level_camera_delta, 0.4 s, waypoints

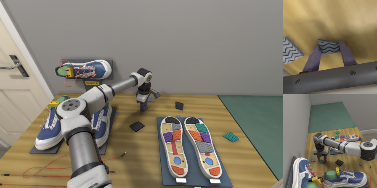R 16 549 562, 0 100 1, -37 1 -93, 42. Base. Camera 1368, 0 62 78, 100 0 0

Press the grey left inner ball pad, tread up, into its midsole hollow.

R501491500500501500497 B500500500
